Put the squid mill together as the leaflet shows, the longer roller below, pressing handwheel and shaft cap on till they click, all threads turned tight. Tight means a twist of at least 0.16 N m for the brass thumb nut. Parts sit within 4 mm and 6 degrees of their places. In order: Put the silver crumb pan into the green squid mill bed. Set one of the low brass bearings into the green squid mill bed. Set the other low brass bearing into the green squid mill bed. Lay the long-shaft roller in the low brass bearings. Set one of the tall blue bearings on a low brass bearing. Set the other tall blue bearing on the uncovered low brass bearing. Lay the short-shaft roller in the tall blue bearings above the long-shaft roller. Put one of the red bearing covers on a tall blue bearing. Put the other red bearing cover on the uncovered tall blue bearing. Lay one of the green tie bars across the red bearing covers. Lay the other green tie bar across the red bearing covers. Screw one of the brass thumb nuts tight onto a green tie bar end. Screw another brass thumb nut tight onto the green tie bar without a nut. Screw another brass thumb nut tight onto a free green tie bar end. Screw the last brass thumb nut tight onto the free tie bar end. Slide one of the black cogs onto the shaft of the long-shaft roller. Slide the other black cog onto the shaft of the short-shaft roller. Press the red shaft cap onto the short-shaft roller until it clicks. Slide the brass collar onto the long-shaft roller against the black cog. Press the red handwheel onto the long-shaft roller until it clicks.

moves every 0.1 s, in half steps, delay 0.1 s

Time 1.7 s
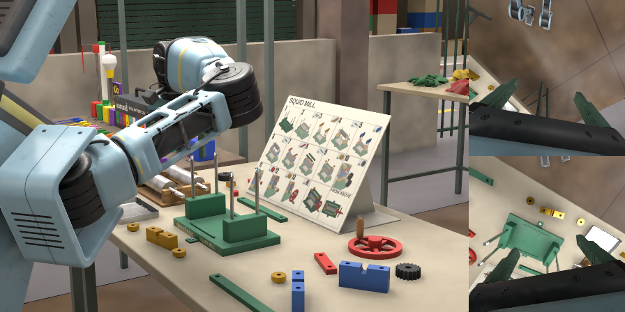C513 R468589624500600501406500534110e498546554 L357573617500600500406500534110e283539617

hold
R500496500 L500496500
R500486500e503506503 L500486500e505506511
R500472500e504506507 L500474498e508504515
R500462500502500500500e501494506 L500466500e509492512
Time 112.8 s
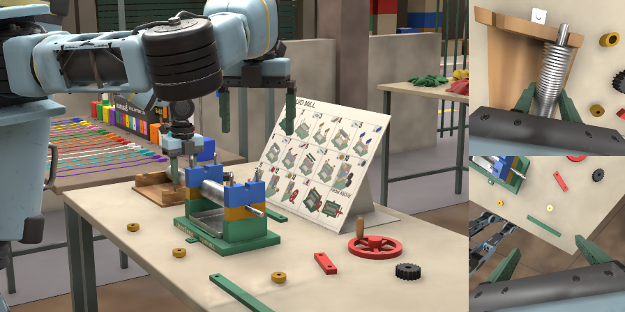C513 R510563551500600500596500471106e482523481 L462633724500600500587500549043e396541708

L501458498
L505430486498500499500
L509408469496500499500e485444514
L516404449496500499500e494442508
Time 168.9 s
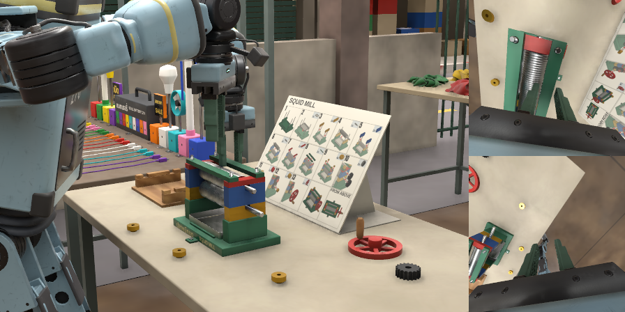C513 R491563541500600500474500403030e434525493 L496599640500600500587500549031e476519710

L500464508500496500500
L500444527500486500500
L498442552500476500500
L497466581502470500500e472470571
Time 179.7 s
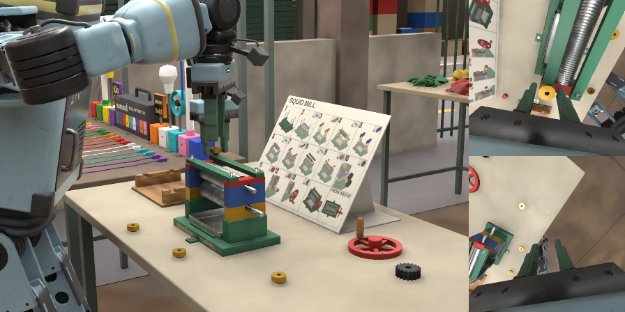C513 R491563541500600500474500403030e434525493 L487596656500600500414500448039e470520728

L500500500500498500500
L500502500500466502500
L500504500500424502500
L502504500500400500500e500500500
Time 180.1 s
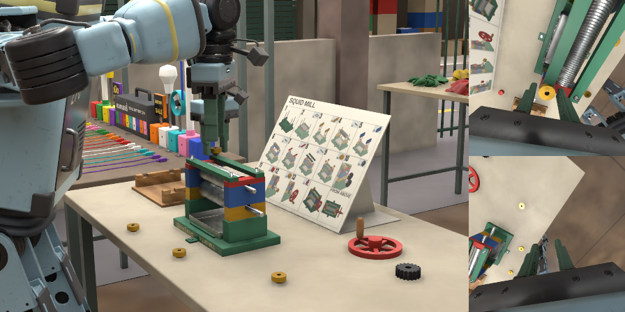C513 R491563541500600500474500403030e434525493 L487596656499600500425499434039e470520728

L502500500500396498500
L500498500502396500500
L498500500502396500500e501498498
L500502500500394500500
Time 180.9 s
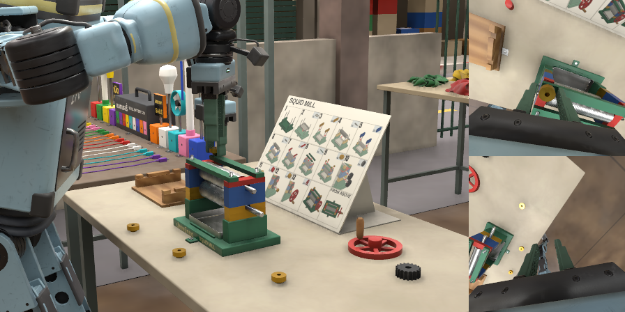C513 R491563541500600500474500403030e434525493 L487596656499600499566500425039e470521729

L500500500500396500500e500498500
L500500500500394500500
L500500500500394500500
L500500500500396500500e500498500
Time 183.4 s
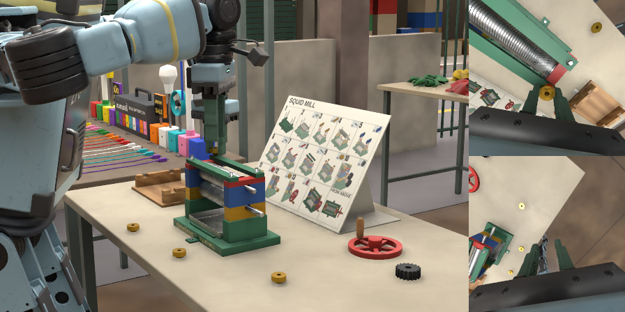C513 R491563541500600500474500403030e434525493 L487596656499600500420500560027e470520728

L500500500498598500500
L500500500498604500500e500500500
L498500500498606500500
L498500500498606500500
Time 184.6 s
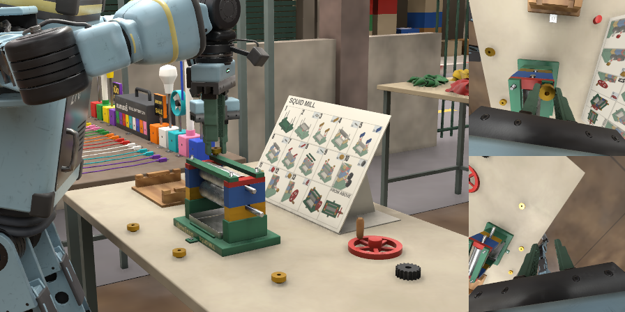C513 R491563541500600500474500403030e434525493 L487596656500600500597500526027e470520728

L500500502499606502500
L501500504499606502500e500500502
L501500504500604502500
L501500504500604502500
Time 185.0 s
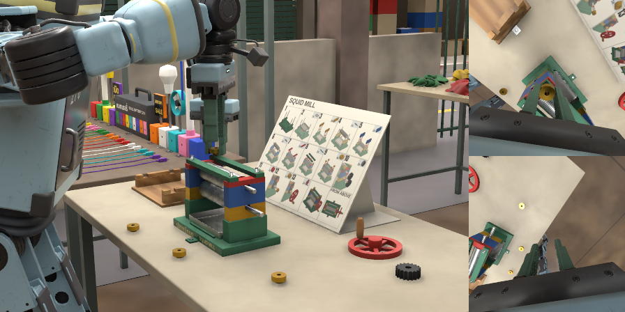C513 R491563541500600500474500403030e434525493 L487596656500600499586500450027e470520728

L500500502500604500500e498500500
L500500502500606500500
L500500502500606502500
L500500502500604500500e500498500
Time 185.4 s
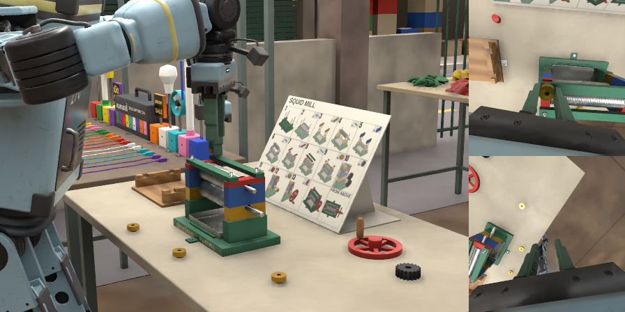C513 R491562541500600500474500403030e434525493 L487596656500600500525500403027e470521728

L502500501500604500500
L502500501500606502500
L502500501498606500500e500498500
L500500502498602500500
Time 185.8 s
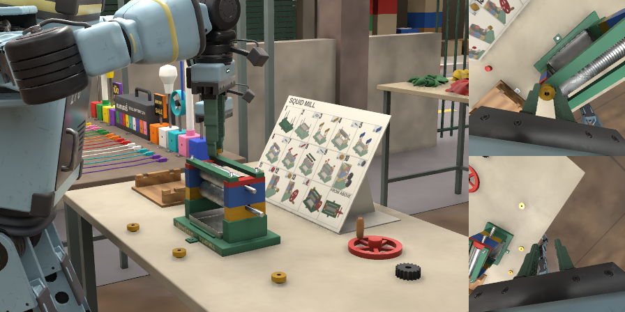C513 R491563541500600500474500403030e434525493 L487596656500600500449500414027e470521728

L500500502500568502500
L500500500500528502500
hold
hold
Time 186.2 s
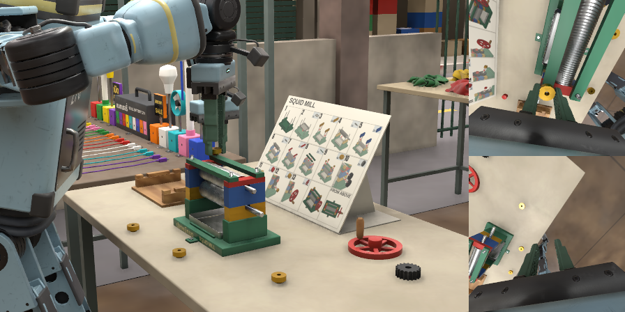C513 R491563541500600500474500403030e434525493 L487596656500600500414500449027e470521728

L500500500500500500512
hold
hold
hold
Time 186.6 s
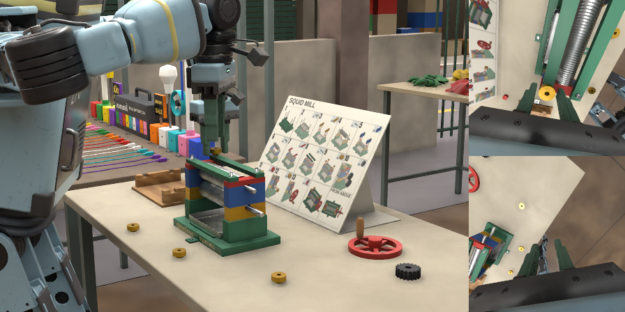C513 R491563541500600500474500403030e434525493 L487596656500600500414500450039e470521728

L500500500500496502500
L500500500500464500500
L500500500500424500500e500498500
L500500500500402500500
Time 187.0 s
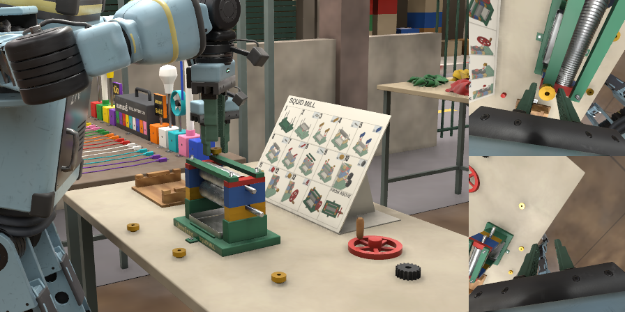C513 R491563541500600500474500403030e434525493 L487596656499600500420500440039e470521728

L500500500500396500500
L500500500500394500500e500498500
L500500500502394500500
L500500500502396500500
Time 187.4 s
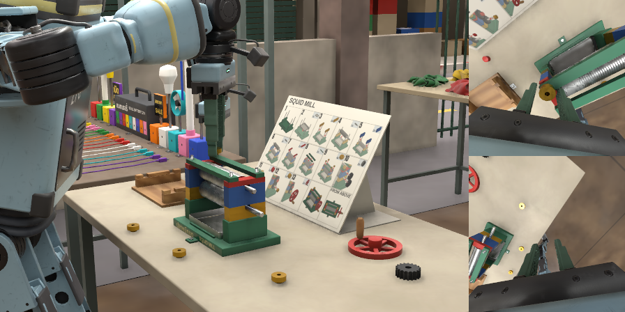C513 R491563541500600500474500403030e434526493 L487596656499600499483499401039e470521729

L500500500502396500500e500498500
L500500500500396500500
L500500500500396500500
L500500500502396500500e500496498
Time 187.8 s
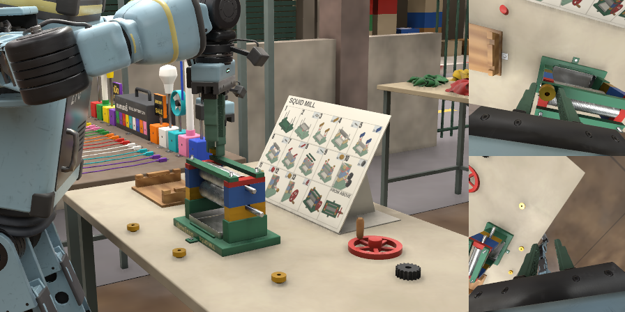C513 R491563541500600500474500403030e434525493 L487596656499600500557500418039e470521728

L500500500502396500500
L502500500500394500500
L500502500500394500500e500498500
L500500500502396500500
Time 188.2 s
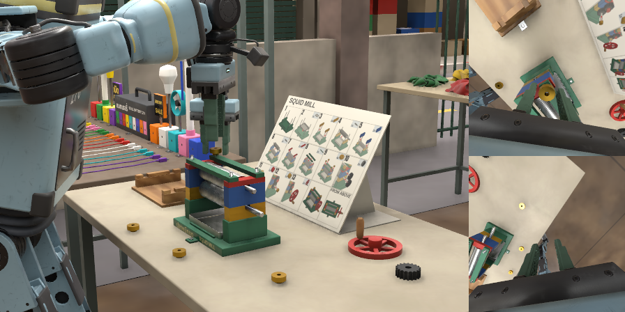C513 R491563541500600500474500403030e434525493 L487596656499600499599501483039e470521728

L500500500502396500500
L500500500500396500500e500498500
L500500500500396500500
L500500500500396500500
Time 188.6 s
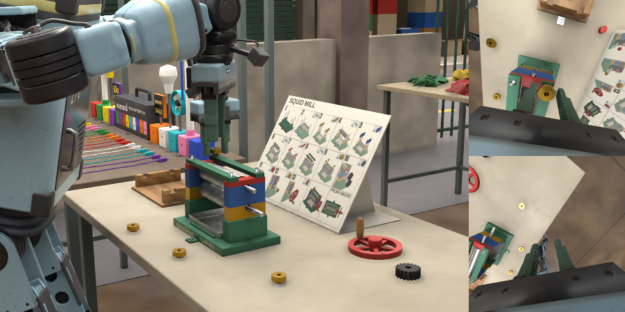C513 R491563541500600500474500403030e434525493 L487596656499600500582501557039e470520728

L500500500500394500500e500496500
L500500500500394500500
L500500500502396500500
L500498500502396500500
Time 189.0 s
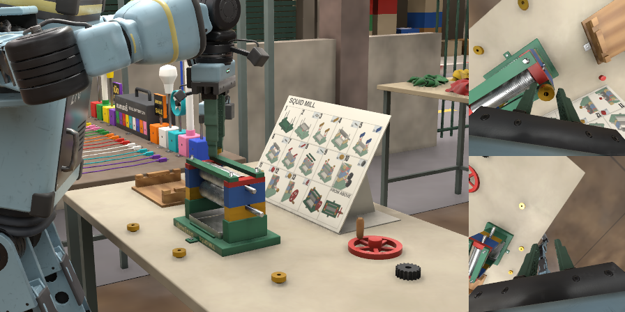C513 R491563541500600500474500403030e434525493 L487596656499600499517501599039e470520728

L500500500500396500500e500496500
L500500500500396500500
L500500500500394500500
L500500500500394500500e500496498
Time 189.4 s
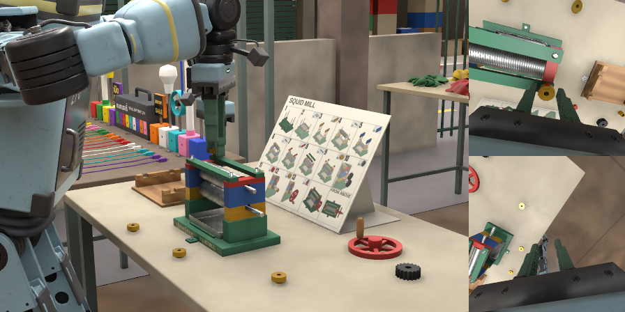C513 R491563541500600500474500403030e434526493 L487596656499600499443500582039e470520728

L500500500502398500500
L500498500502432500500
L500502500500472500500
hold
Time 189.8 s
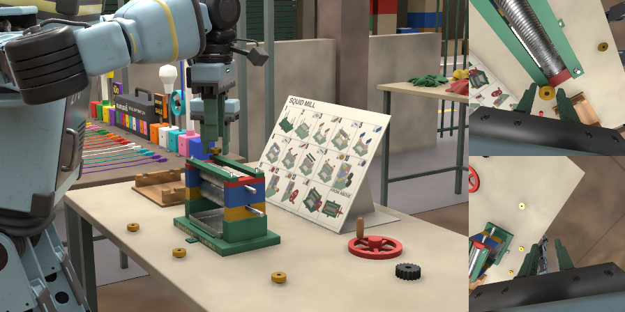C513 R491563541500600500474500403030e434525493 L487596656499600500404499528039e470519728

L500500500500500500461
hold
hold
hold
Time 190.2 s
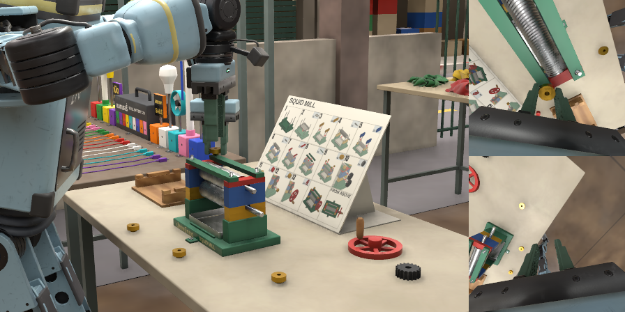C513 R491563541500600500474500403030e434525493 L487596656499600500403499525028e470519728

L500500500500504500500
L500500500500536500500
L500500500500576500500
L500500500498598500500e500498500
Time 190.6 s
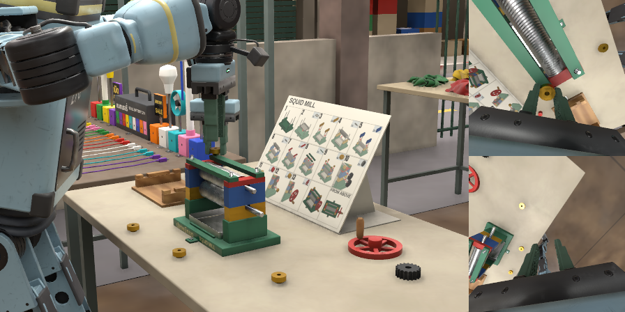C513 R491563541500600500474500403030e434525493 L487596656499600500406499535027e470520728

L500500500498604500500
L500500500498606500500
L498500500498606500500e498500500
L498500500498604500500
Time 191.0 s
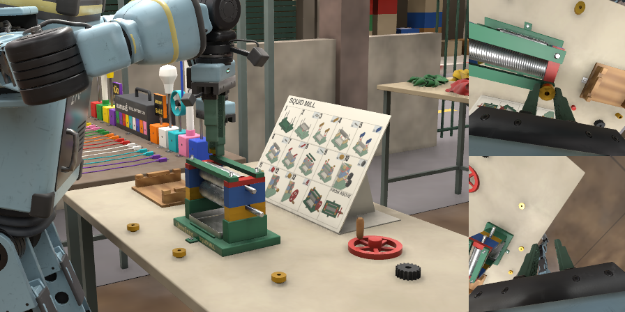C513 R491563541500600500474500403030e434526493 L487596656499600500456500590027e470520728

L498500500498604500500
L498500500498604500500
L499500502498604500500e500498502
L499500502499606502500
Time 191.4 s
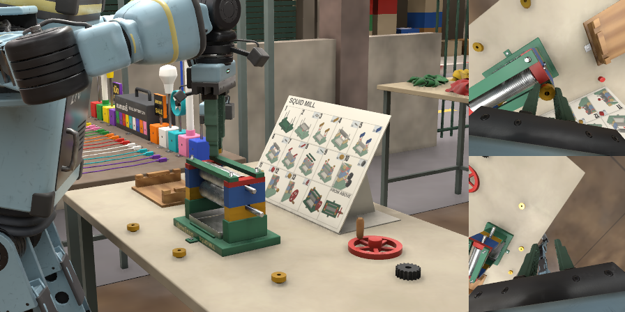C513 R491563541500600500474500403030e434525493 L487596656500600500533500595027e470520728

L499500502499606502500
L499500502499604502500e499500502
L499500502499604502500
L499500504499604502500
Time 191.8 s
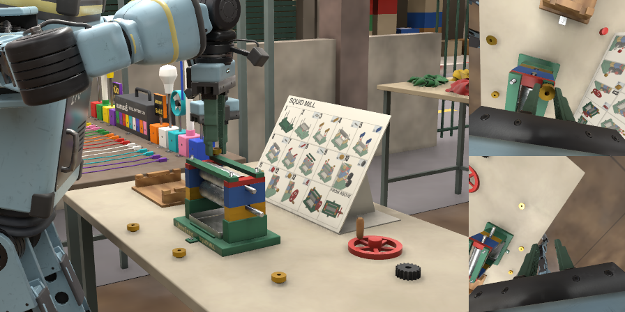C513 R491563541500600500474500403030e434526493 L487597656500600500590500544027e470520728

L499500504499604502500e499500502
L501500504499604502500
L501500504500604502500
L501500504500604502500e500500500
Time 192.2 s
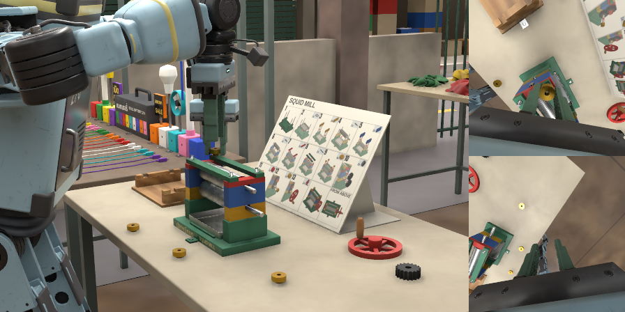C513 R491563541500600500474500403030e434525493 L487597656500600499595500467027e470520728

L501500504500606502500
L501500504500606502500e498498500
L503500503500604502500
L503500503500604502500
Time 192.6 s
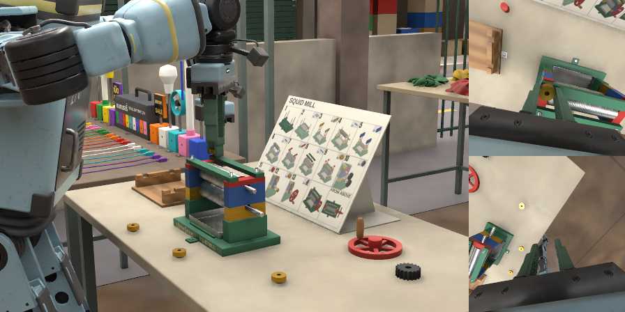C513 R491563541500600500474500403030e434525493 L486597656500600500543500410027e470521728

L502500501500604500500e500498502
L502500501500604500500
L502500501500604502500
L502500501498604500500e500498500
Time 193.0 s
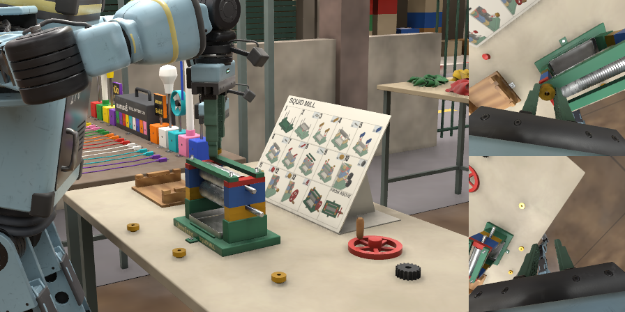C513 R491563541500600500474500403030e434525493 L486597656500600500467500405027e470521728

L502500501498602500500
L502500500500570500500
L502500500500528500500
hold
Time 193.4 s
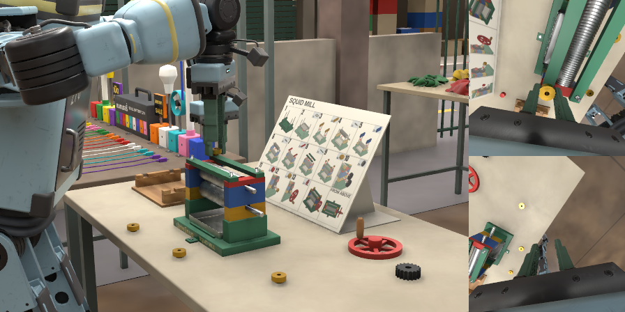C513 R491563541500600500474500403030e434526493 L487597656500600500415500447027e470521728

hold
L502500500498500500512
hold
L500500500500498502500
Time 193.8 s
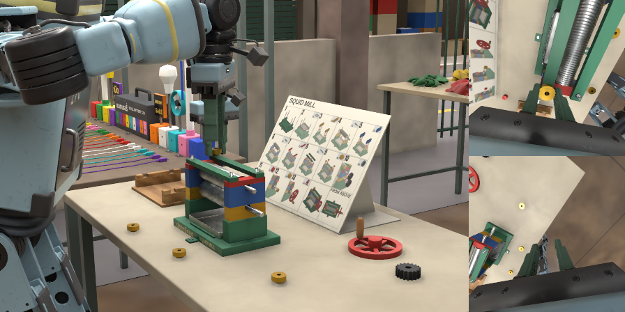C513 R491563541500600500474500403030e434525493 L487597656500600499414500450032e470521729

hold
L500500500500484500500
L500500500500444500500
L500500500500410500500e500496498
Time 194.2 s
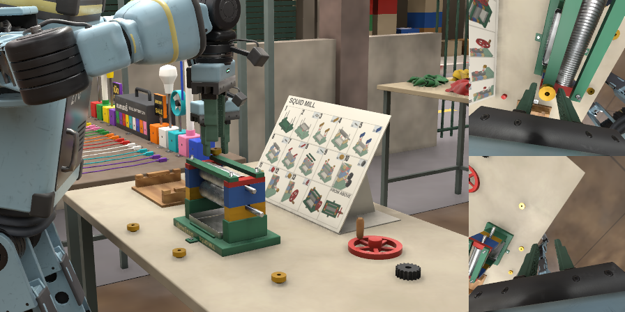C513 R491563541500600500474500403030e434525493 L487597656499600500416499445039e470521728

L500500500502396500500
L500500500502396500500
L500502500500396500500e500500500
L500500500500394500500
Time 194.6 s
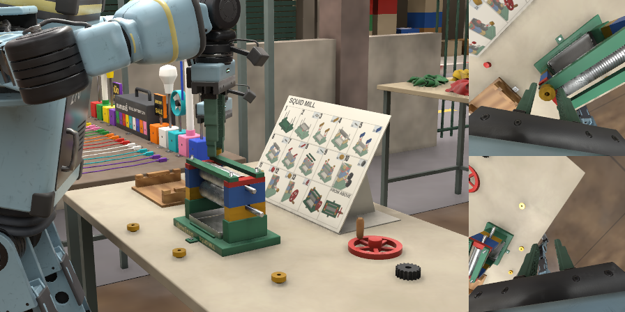C513 R491563541500600500474500403030e434525493 L487597656499600500473499404039e470521728

L500500500502394500500
L500500500502396500500e501498498
L500500500500396500500
L500500500500396500500
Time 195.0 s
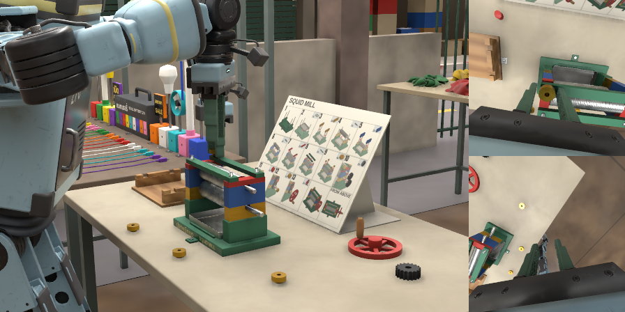C513 R491563541500600500474500403030e434525493 L487597656499600500549500413039e470521728

L500500500502396500500e500496498
L500500500502394500500
L500500500500394500500
L498502500500396500500e500498502
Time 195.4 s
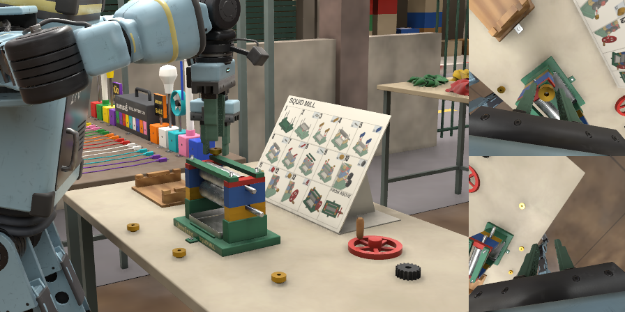C513 R491562541500600500474500403030e434525493 L487596656500600500596500473039e470520728

L500498500500396500500
L500498500500396500500
L500500500500396500500e500496498
L500502500502396500500
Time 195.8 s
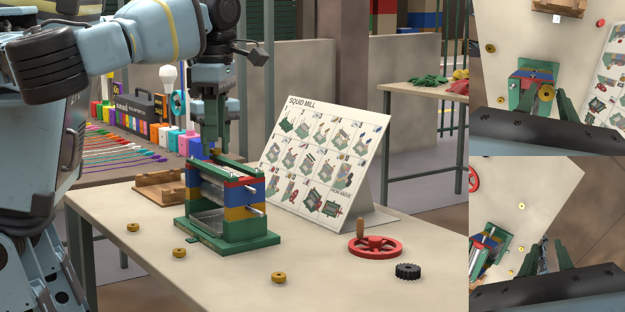C513 R491563541500600500474500403030e434525493 L487597656499600499587501549039e470521729

L500500500502394500500
L500500500500394500500e500500500
L500500500500396500500
L500500500500396500500
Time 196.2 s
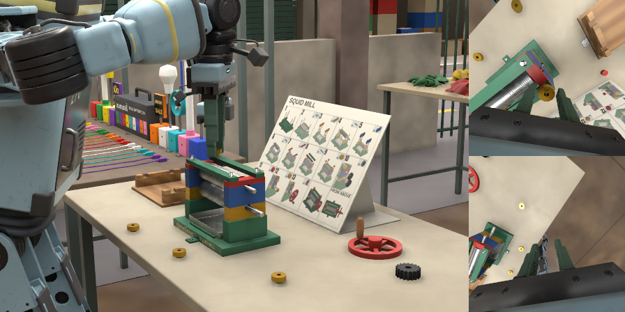C513 R491563541500600500474500403030e434525493 L487597656500600500526500596039e470520728

L500500500500396500500e500498500
L500500500500396500500
L500498500500396500500
L500498500500394500500e500496500
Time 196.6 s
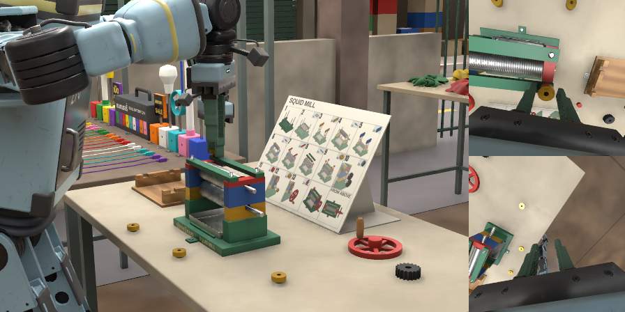C513 R491563541500600500474500403030e434525493 L487597656499600499451500587039e470520728

L500500500502394500500
L500500500502412500500
L502500500500452500500
hold
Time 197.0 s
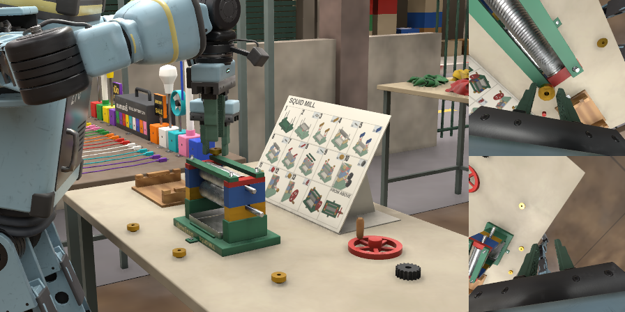C513 R491563541500600500474500403030e434526493 L487597656499600500405499531039e470520728

hold
L500500500500500500461
hold
hold
